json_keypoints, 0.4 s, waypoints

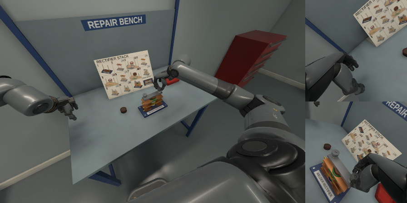R 605 -249 163, 0 4 -100, 84 54 2, 18, tips 15 29 123, 25 65 125, 6 63 125, -14 43 56. L 558 247 172, 1 -1 -100, -99 -13 -1, 53, tips 17 -11 123, 27 -81 125, 6 -81 124, -13 -40 66. Base. Head -20 47. Camera 125 -27 593, 64 -23 -73, -34 -94 0
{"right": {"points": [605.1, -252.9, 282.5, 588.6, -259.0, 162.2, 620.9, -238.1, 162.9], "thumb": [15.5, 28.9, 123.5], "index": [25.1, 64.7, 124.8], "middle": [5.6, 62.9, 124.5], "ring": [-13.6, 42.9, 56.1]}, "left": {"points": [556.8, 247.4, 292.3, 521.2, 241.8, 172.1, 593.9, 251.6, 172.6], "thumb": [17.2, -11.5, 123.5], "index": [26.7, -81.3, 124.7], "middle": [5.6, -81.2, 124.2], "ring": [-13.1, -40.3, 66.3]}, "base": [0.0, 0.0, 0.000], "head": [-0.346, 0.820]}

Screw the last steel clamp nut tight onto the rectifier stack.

{"right": {"points": [601.1, -250.8, 282.2, 592.3, -246.8, 161.9, 616.9, -247.1, 162.7], "thumb": [18.5, 44.2, 119.4], "index": [24.1, 54.8, 121.8], "middle": [5.6, 57.1, 122.3], "ring": [-13.4, 43.0, 56.1]}, "left": {"points": [556.9, 247.1, 292.2, 522.1, 241.4, 171.8, 594.8, 251.4, 172.7], "thumb": [17.3, -11.0, 123.5], "index": [27.1, -81.8, 124.7], "middle": [5.6, -81.9, 124.2], "ring": [-13.4, -40.4, 65.0]}, "head": [-0.340, 0.820]}
